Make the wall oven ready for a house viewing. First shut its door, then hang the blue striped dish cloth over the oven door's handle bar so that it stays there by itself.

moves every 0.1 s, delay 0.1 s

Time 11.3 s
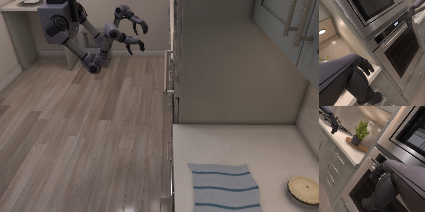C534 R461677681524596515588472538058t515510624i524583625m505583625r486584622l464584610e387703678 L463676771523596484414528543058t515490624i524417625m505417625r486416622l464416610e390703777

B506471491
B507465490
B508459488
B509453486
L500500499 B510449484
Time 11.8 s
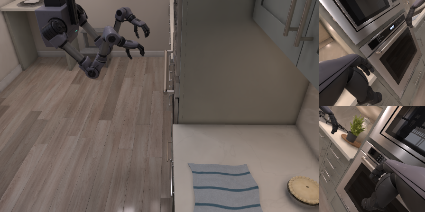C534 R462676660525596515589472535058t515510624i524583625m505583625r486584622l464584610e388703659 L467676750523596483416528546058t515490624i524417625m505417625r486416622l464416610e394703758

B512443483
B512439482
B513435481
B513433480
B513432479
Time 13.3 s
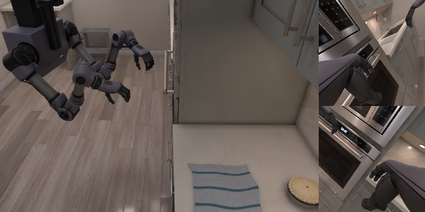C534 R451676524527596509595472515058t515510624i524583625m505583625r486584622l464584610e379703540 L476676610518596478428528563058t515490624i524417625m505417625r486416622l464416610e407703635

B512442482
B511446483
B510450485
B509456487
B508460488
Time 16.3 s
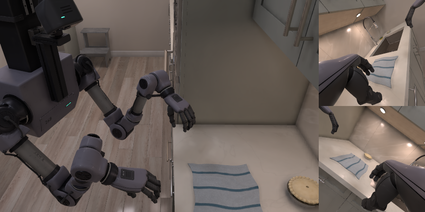C534 R490676389528596506596472505058t515510624i524583625m505583625r486584622l464584610e419703412 L523676472516596476434528570058t515490624i524417625m505417625r486416622l464416610e456703504

hold
hold
hold
hold
hold
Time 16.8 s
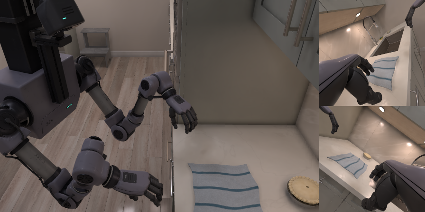C534 R491676387528596506596472505058t515510624i524583625m505583625r486584622l464584610e420703410 L524676471516596477434528570058t515490624i524417625m505417625r486416622l464416610e457703502

hold
hold
R506503502500499501500 L502503497500499501500
R514507504501497502500 L505507494500499502500
R525513507501495504500 L509513489501498504500
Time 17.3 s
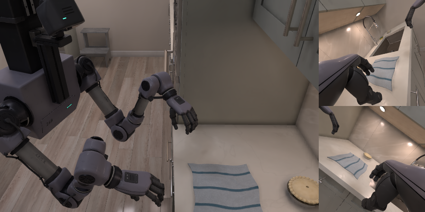C534 R492677388527596507596473506058t515510624i524583625m505583625r486584622l464584610e421703411 L525677470515596477433528569058t515490624i524417625m505417625r486416622l464416610e457703502

R535518510502493505500 L513518486502496505500
R543521513502492506500 L515522482502495507500
R546523514502492507500 L516524481501495507500
R546524514502491507500 L517524481501495507500
R546524515502491507500 L517524481502495507500
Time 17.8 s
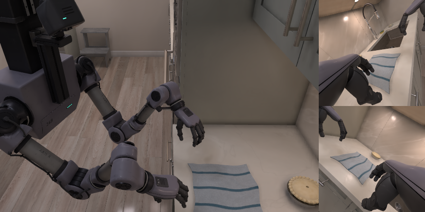C534 R514689395513598514597485520058t515510624i524583625m505583625r486583622l464584610e432694415 L533689461505598480425517564058t515490624i524417625m505417625r486416622l464416610e456701494

R546524514502491506500 L517523480502495507500
R546524514502492506500 L516524481501496506500
R541523512502493505500 L514523483501496505500
R535522511501495503500 L512522486501497504500
R526521508500497501500 L509521489500498503500
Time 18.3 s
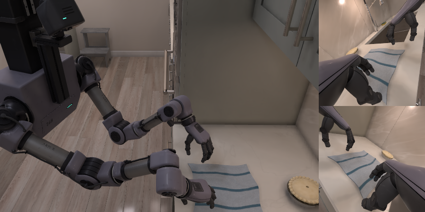C534 R534700401500598518594494533058t515510624i524583625m505583625r486583622l464584610e442681414 L540700453495598483420507560058t515490624i524417625m505417625r486416622l464416610e457698490

R520520507500499500500 L507520492500499501500
R516518505 L505518494
R514516504 L504516494
R510511502 L503512496
R506507502 L502508498
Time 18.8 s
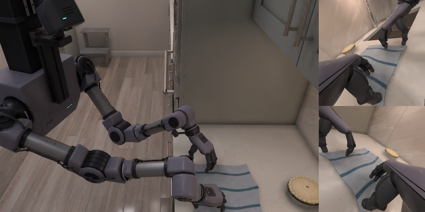C534 R544710404499598518594495534058t515510624i524583625m505583625r486583622l464584610e448671413 L543710448494598483419505559058t515490624i524417625m505417625r486416622l464416610e457697490

R503503501 L501504499
hold
hold
R500501500
R500502500 L500501500
R500503500 L500503499
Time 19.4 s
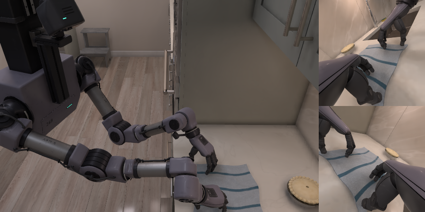C534 R544711404499598518594495534058t515510624i524583625m505583625r486583622l464584610e448670413 L543711448494598483419505559058t515490624i524417625m505417625r486416622l464416610e456698490

R500504500 L499504499
R500504501 L499504499
R500504501 L500503500
R500504501 L500503500
R500504501 L500504499
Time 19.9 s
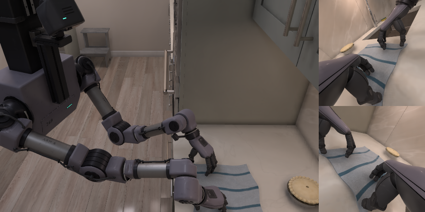C534 R545713405499598518594495534058t515510624i524583625m505583625r486583622l464584610e448670413 L543713448494598483419505559058t515490624i524417625m505417625r486416622l464416610e456698490

R499504501 L499504499
R499504501 L499504500
Rt499501500 L499504500
Rt499502500
Lt499498500
Ri500498500m500498500r500498500l500499500 Li500502500m500502500r500502500l500501500
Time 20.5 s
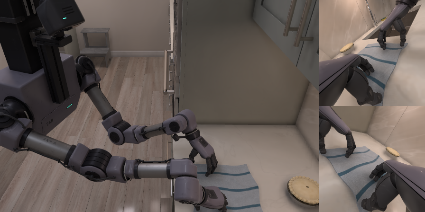C534 R545713405499598518594495534059t515509624i524583625m505583625r486583622l464584610e448670413 L543713447494598483419505559059t515491624i524417625m505417625r486416622l464416610e456698490

Rt500505500i500495500m500495500r500495500l501496500 L498504499t500494500i499505500m500505500r500505500l501504500
R499504502
Rt500505500i500495500m500495500r500495500l501496500 L499504498i500505500m500505500r500505500l501504500
R498505502t500505500i500495500m500495500r500495500l501496500 L499504498t500495500i500505500m500505500r500505500l501504500
R498505502t500505500i500495500m500495500r500495500 L498504498t500495500i500505500m500505500r500505500
R498504503i500495500m500495500r500495500l501496500 L498504498t500495500i500505500m500505500r500505500l501503500
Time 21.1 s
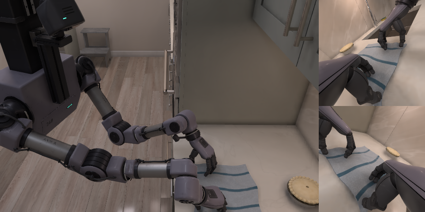C534 R545713405499598518594495534048t516512624i523575625m505576625r487576622l466577610e448670413 L543713447494598483419505559048t515487624i523425625m505424625r487423622l466423610e456698489

Rt499505500i500495500m500495500r500495500l501496500 L498504498t500495500i500505500m500505500r500505500l501504500
R498505503t500505500i500496500m500495500r500495500 L498504498t500495500i500504500m500505500r500505500
Rt500505500i500496500m500495500r500495500l501496500 L498504498t500495500i500505500m500505500r500505500l501504500
R498505502t500505500i500496500m500495500r500495500l501496500 L499504498t500495500i500505500m500505500r500505500l501504500
R498505503t500505500i500496500m500495500r500495500l501496500 L499504498t500495500i500505500m500505500r500505500l501504500
